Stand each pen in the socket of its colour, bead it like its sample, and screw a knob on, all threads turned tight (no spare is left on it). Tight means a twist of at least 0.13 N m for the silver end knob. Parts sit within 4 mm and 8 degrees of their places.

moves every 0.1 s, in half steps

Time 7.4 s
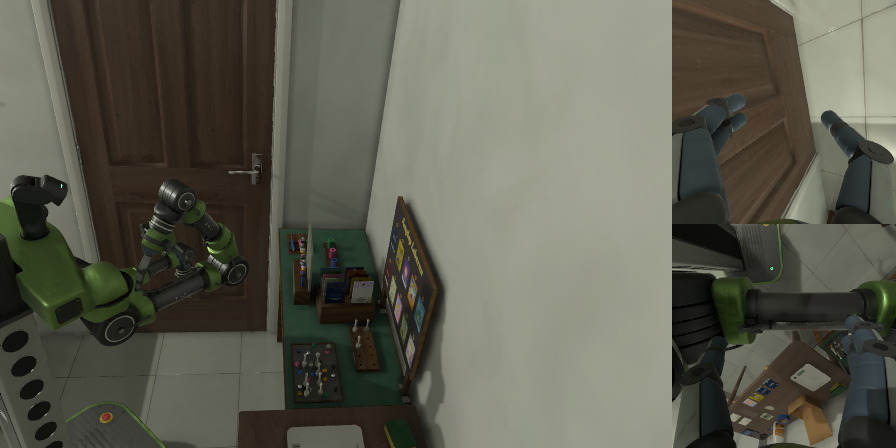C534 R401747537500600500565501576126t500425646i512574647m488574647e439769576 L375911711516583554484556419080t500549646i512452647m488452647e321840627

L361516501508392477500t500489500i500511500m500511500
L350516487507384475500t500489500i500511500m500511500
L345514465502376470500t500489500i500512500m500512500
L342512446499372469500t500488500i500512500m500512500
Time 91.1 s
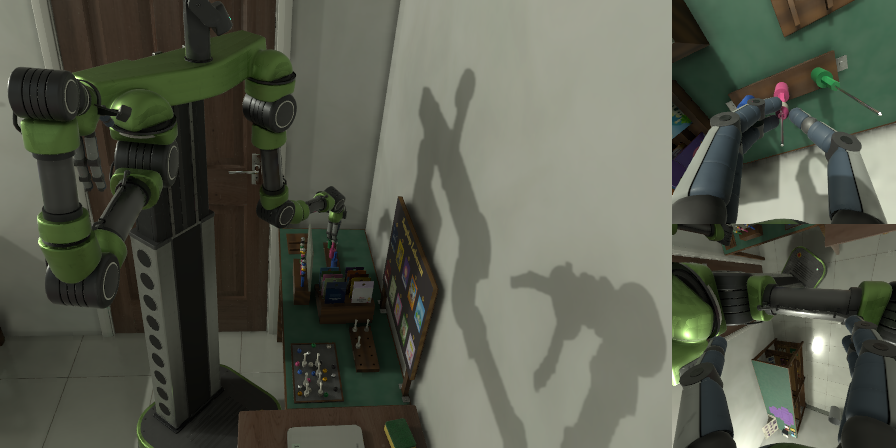C534 R399623478502590543507543410126t500425646i512574647m488574647e399666437 L527830712500600500535500594010t500515646i512489647m488487647e471749631

Lt500501500i500497500
Li500497500
Lm500499499
L499488502m500500499
L499468502
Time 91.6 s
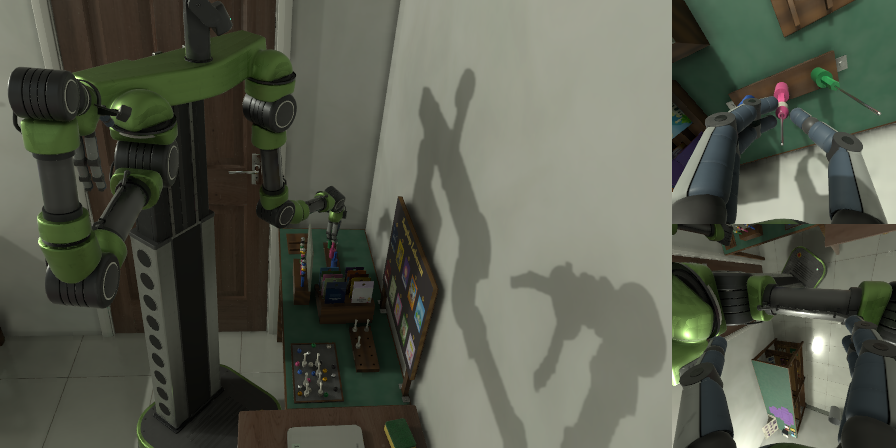C534 R399623478502590543507543410126t500425646i512574647m488574647e399666437 L527829712500600500535500594013t500516646i512485647m488485647e471749631

L500432500
L499392497i500500499
L499378467492500499500
L500390419482500497500
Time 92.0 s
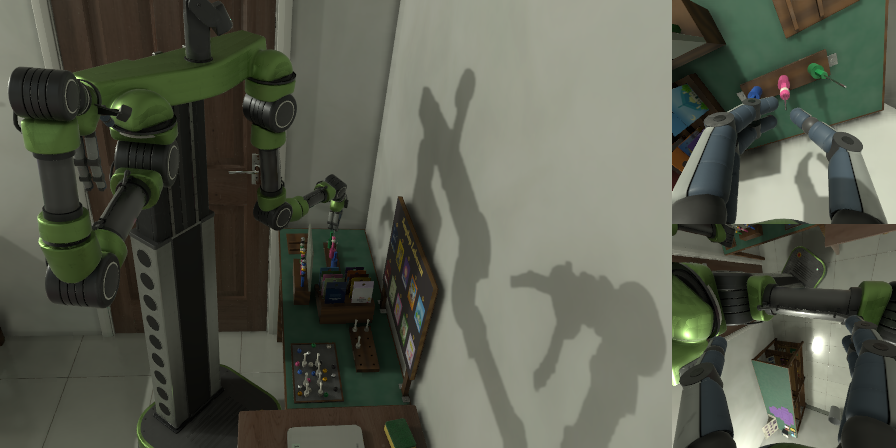C534 R399623478502590543507543410126t500425646i512574647m488574647e399666437 L527814710500600498535501594013t500516646i512485646m488485647e468749628

L501416372473500497500
L500438343468498497500
L500454328470498500500
L500464324471496503500
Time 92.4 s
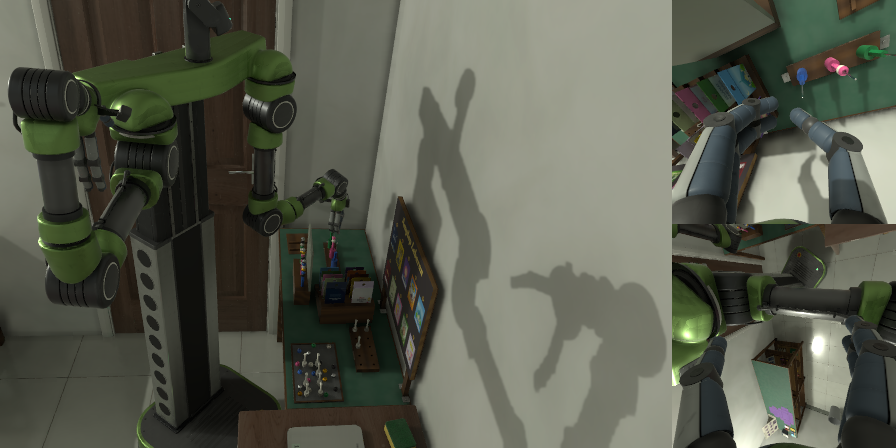C534 R399623477502590543507543410126t500425646i512574647m488574647e399666437 L528803686502599484535515593013t500516646i512485646m488485647e461750619

L501472320473496506500
L501478320477494508500
L502486318483494510500
L501494320486492512500
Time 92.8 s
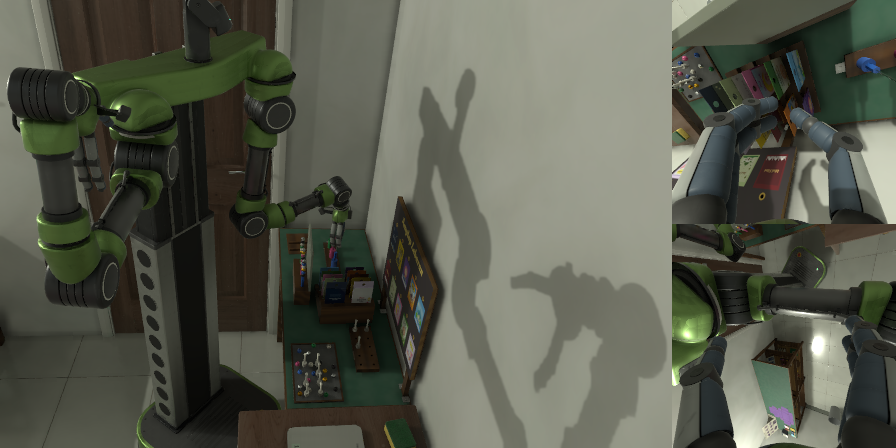C534 R399623477502590543507543410126t500425646i512574647m488574647e399666437 L528800657498596473531526591013t500516646i512485646m488485647e450748614

L502502318491492511500
L502508318493490510500
L500516317498490510500
L502524318503490508500
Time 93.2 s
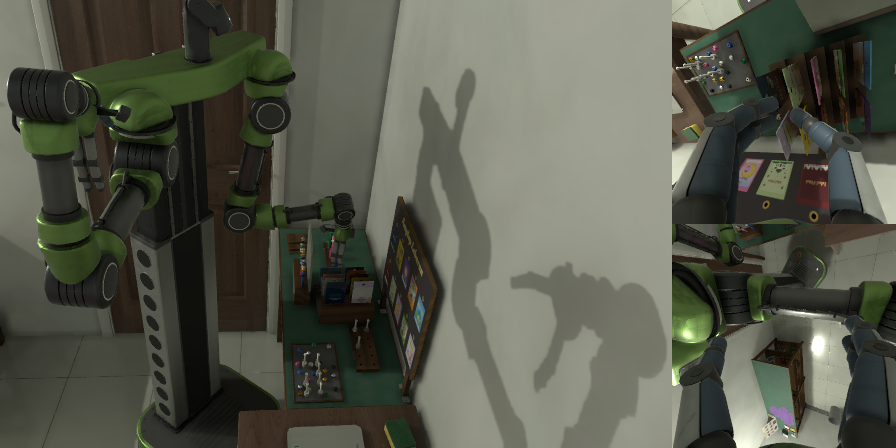C534 R399623477502590543507543410126t500425646i512574647m488574647e399666437 L528801628494596471525529592013t500516646i512485646m488485647e442747619

L501534320506490507500
L501542320509490504500
L500552322513490501500
L500560324513492499500
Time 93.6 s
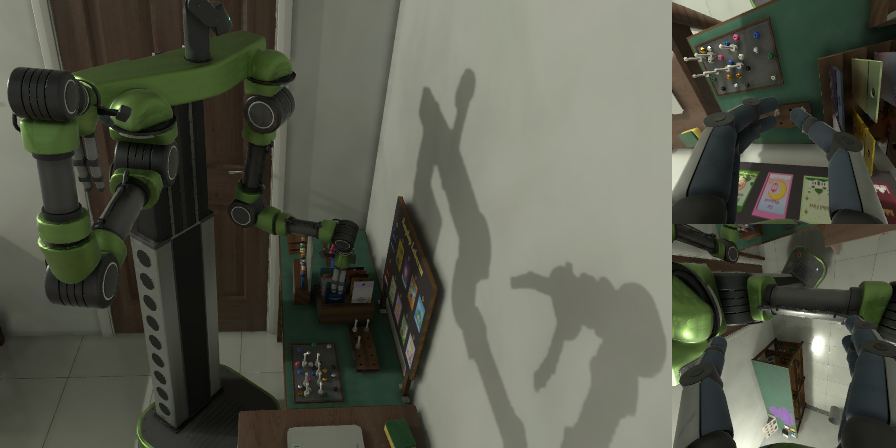C534 R399623478502590543507543410126t500425646i512574647m488574647e399666437 L529807600493597477519524595013t500516646i512485646m488485647e447748628

L500570328517492496500
L500582332518492493500
L499592341518492488500
L498602353519494486500
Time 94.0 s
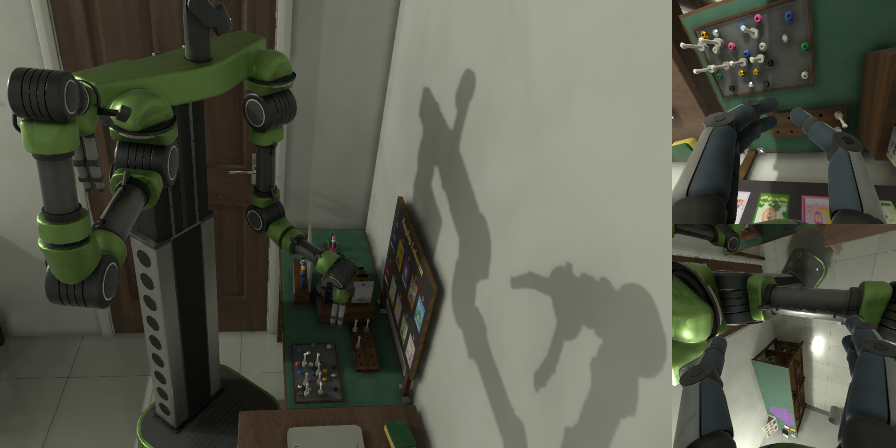C534 R399623477502590543507543410126t500425646i512574647m488574647e399666437 L529820574498599487516513598013t500516646i512485646m488485647e463750624

L498600384514496488500
L497592425510498491500
L499568462
L498542488
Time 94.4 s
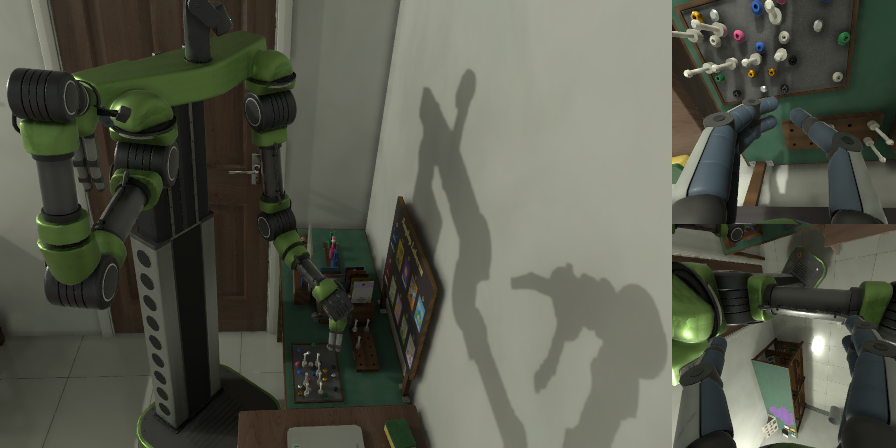C534 R399623477502590543507543410126t500425646i512574647m488574647e399666437 L529834562502600493515506599013t500516646i512485646m488485647e473749612

hold
hold
L499500502
hold
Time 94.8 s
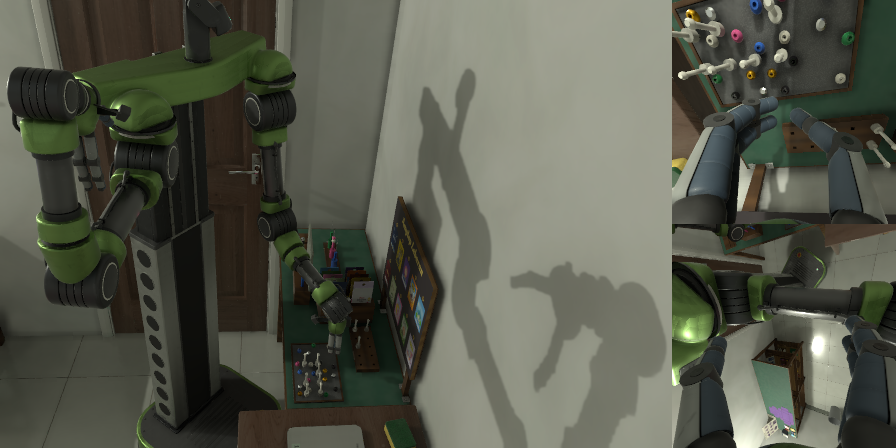C534 R399623478502590543507543410126t500425646i512574647m488574647e399666437 L529835562503600493515507599013t500516646i512485646m488485647e473749611

hold
hold
L502512501
L504524502
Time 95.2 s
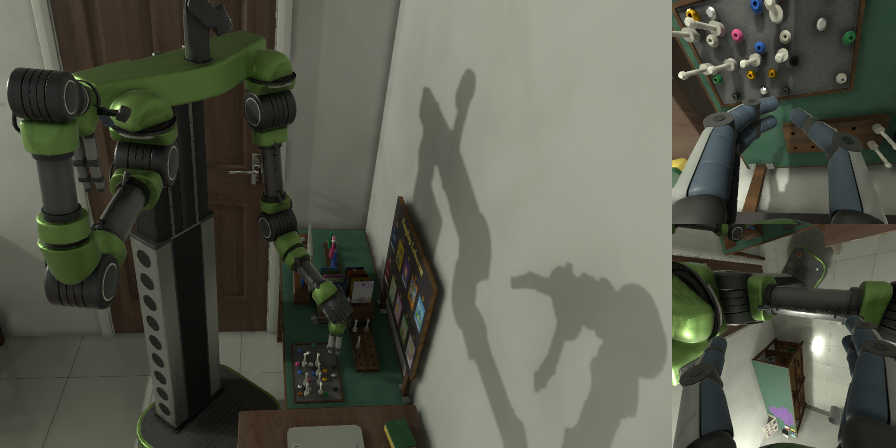C534 R399623477502590543507543410126t500425646i512574647m488574647e399666437 L529836561503600493515507599013t500516646i512485646m488485647e473748611

L504542502
L503552503
L501560503
L499560502
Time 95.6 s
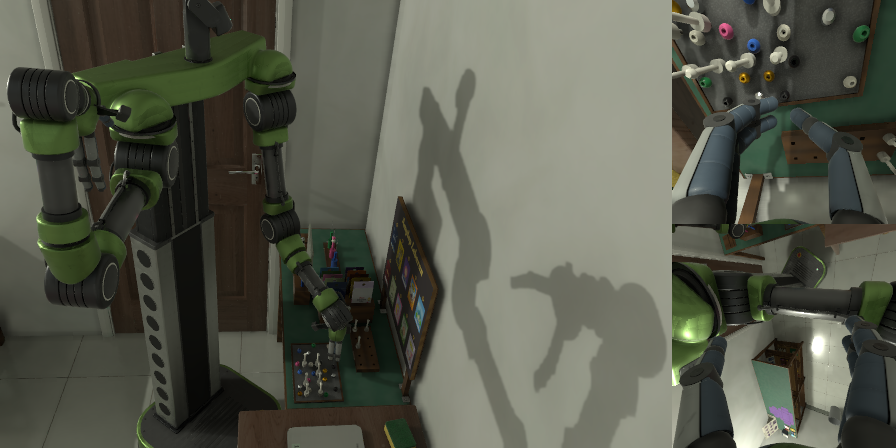C534 R399623477502590543507543410126t500425646i512574647m488574647e399666437 L529844561503600493515506599013t500516646i512485646m488485647e476748608

L498556504
L499550502
L498544504
L499538502
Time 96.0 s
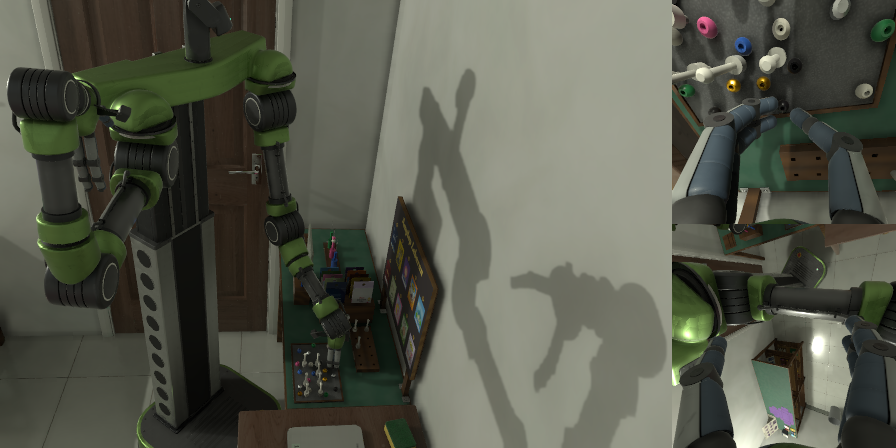C534 R399623477502590543507543410126t500425646i512574647m488574647e399666437 L529852561503600493515507599013t500516646i512485646m488485647e480746603

hold
L499512502
L499504502
hold
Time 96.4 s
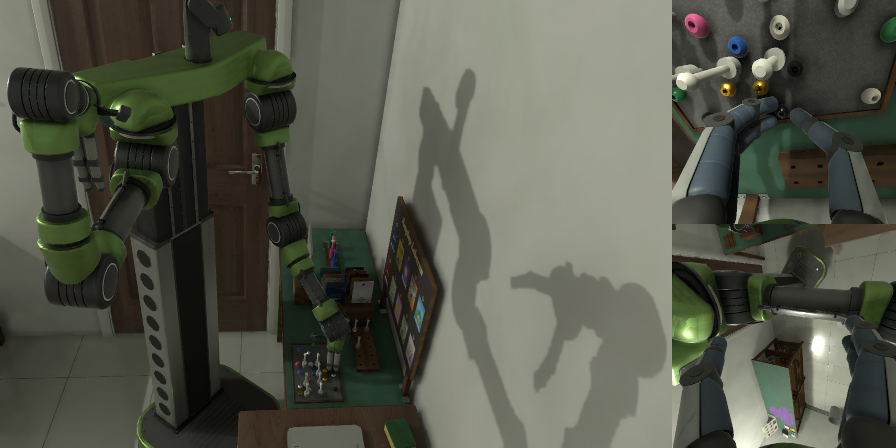C534 R399623477502590543507543410126t500425646i512574647m488574647e399666437 L529855561503600493515507599013t500516646i512485646m488485647e481746601

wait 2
Lt500495500i500503500m500504500
Lt500494500i500504500m500505500
Lt500494500i500504500m500505500
Lt500494500i500504500m500505500
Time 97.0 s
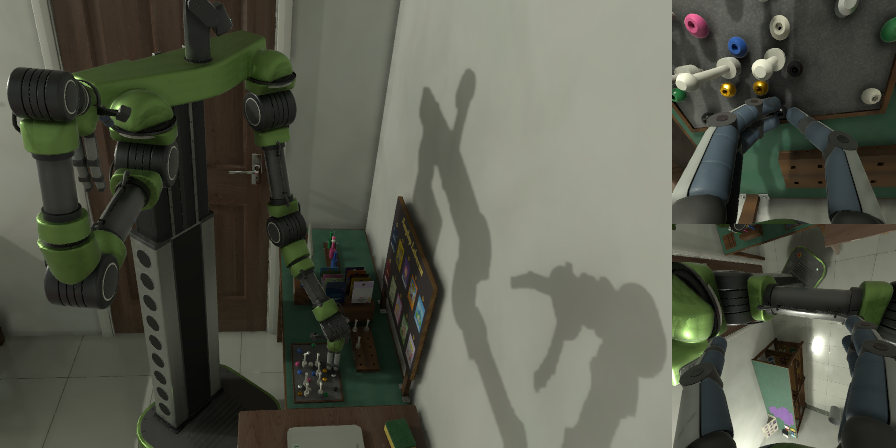C534 R399623477502590543507543410126t500425646i512574647m488574647e399666437 L529855561503600493515507599005t500511646i512488646m488489647e481746601

Lt500498499i500501500m500501500
Lm500501499
hold
hold
